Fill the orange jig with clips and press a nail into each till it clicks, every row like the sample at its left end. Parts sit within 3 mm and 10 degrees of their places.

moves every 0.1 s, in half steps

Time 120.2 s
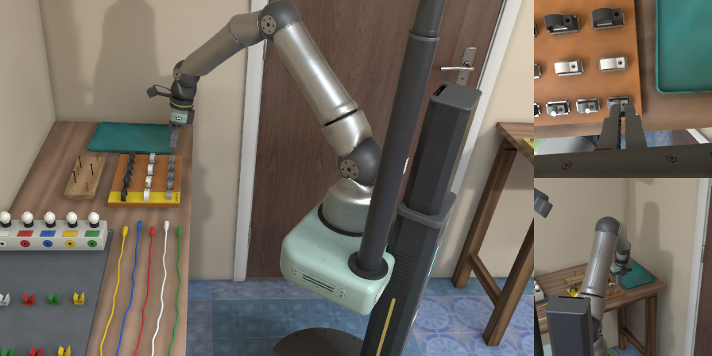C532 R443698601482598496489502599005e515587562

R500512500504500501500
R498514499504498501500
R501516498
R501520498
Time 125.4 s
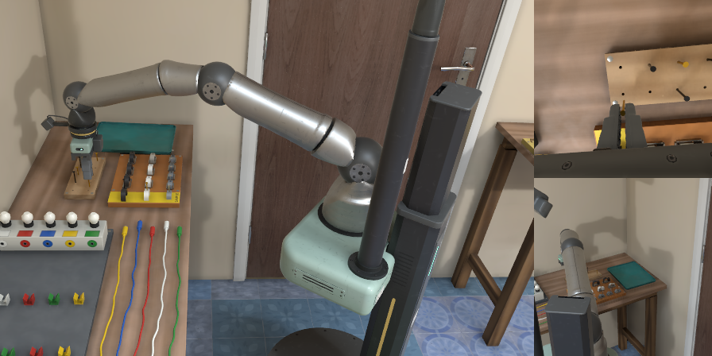C532 R397698551500600500489500599005e482615534

R577474533497498501500
R583484534497498501500
R585488536
R583488537497500498500
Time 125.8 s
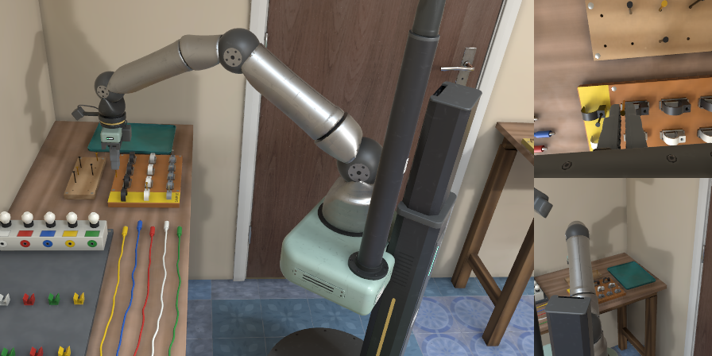C532 R414694559499600498488502599005e494597539

R582488536
R577494533496500499500e544456510
R559506523e530472506
R536516515e514488507
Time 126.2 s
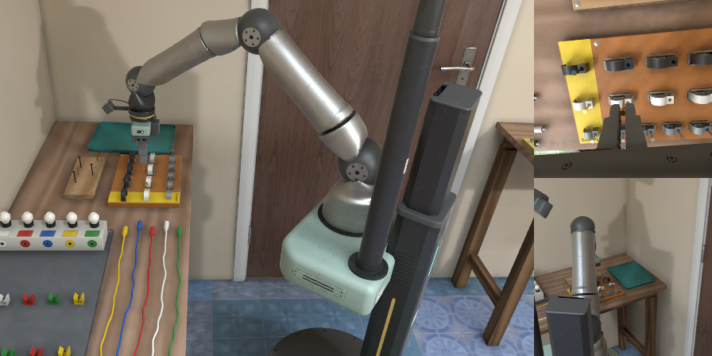C532 R430693566499600495488504599005e503587541

R516512508
hold
hold
hold
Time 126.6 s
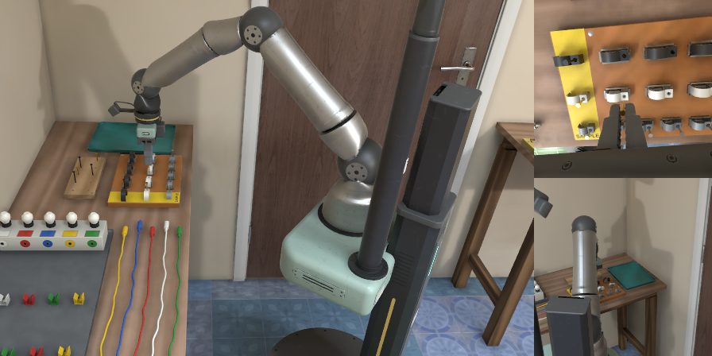C532 R433695567500600496488504599005e504587542

R498508499
R498516499501502498500
R500518500
R500516500
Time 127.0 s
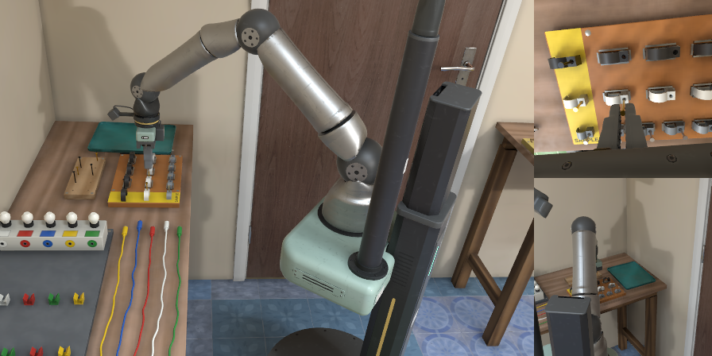C532 R432698567500600496489504599005e502588542

R500520500
R500522500
R503522499
R503520499
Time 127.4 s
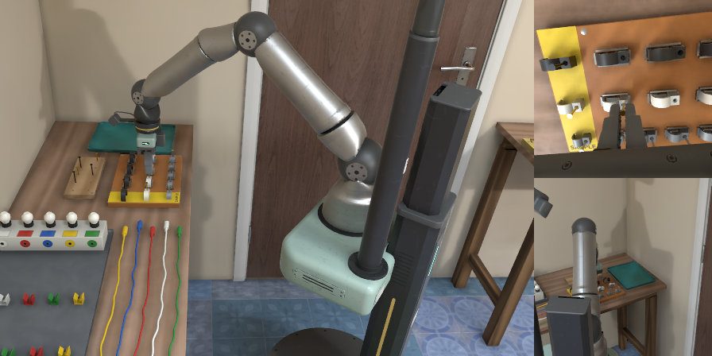C532 R433702567500600496489504599005e501590543

R501514498
hold
hold
R500508500498500499510
R500502500
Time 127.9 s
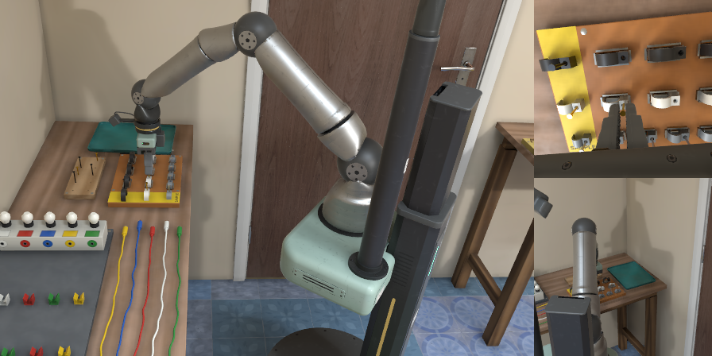C532 R433702567500600496489504599015e501590543

R500500500500500500500
R499492502
R496474502
R487456508501502503505
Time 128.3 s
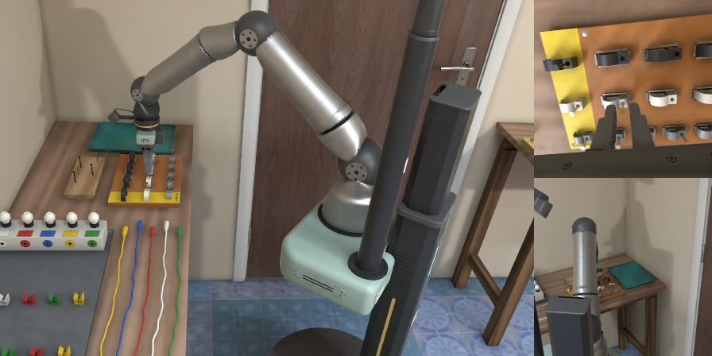C532 R432698567500600496489504599020e501589543

R458464522502508508500
R427484540504514512500
R414500545504514512500
R411502546504514515500
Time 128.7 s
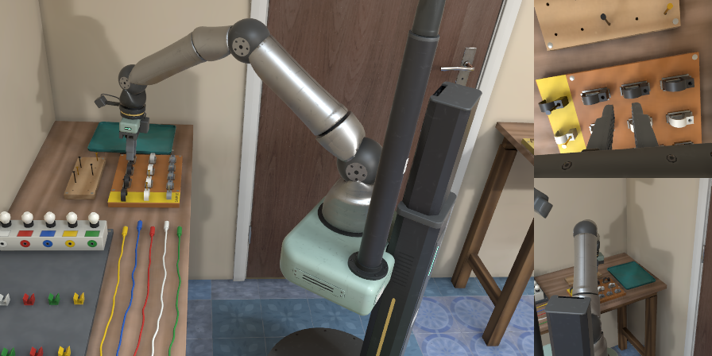C532 R416695575491600499498501600020e498595545

R410506548503516517500
R410506548503516517500
R411508549503516517500
R415510547502514516500
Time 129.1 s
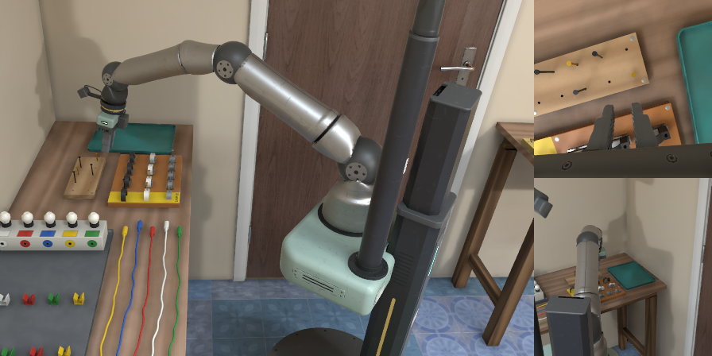C532 R397696586480598502511500599020e489610549

R436518534501512513500
R459526521502508508500
R479516510
R492506504501500503500
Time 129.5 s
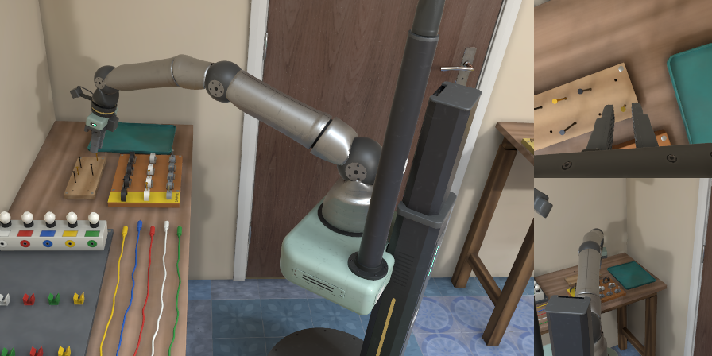C532 R389700590475597504515500599020e484623552

hold
hold
R500510500
R500520500
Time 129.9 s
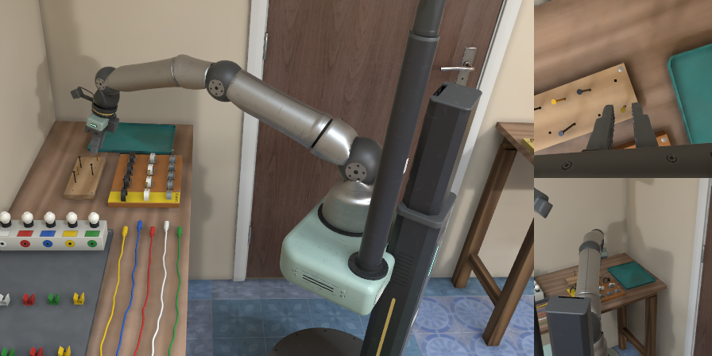C532 R389701590474597504515500599020e485623552

R500524500
R500520500
R500512500
hold
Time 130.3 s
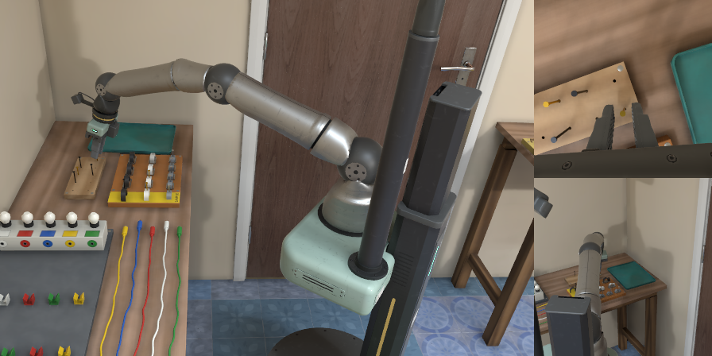C532 R389705590474597504515500599020e484625553

hold
R500500500500500500480
hold
hold
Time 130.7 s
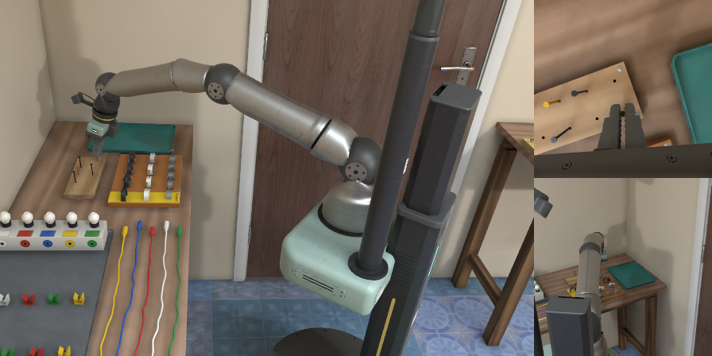C532 R389705590474597504515500599005e484625553

hold
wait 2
R501478498
R507458497
R533454494500494500500
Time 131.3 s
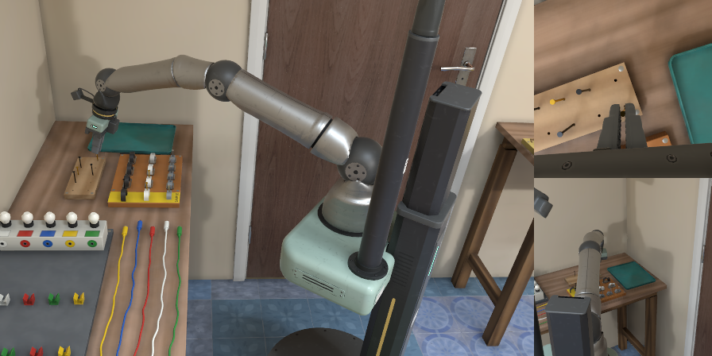C532 R389700589474597504515500599005e485622552

R563466489498488499500
R582474486496486499500
R588484485496484499500
R589488486497484501500
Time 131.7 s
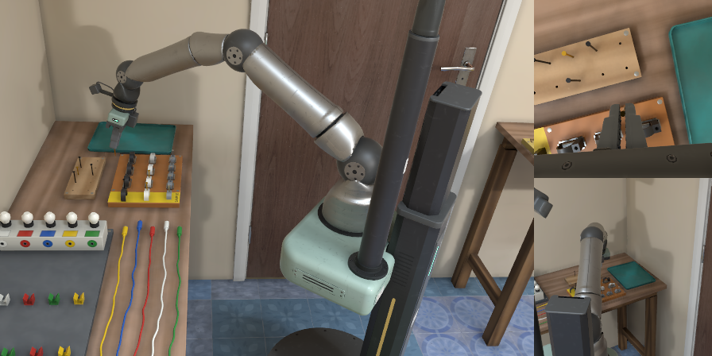C532 R406694587474596500505502600005e496601553

R591488484496484499500
R588490485497484498500
R584496487498484499500
R563508489497488501500
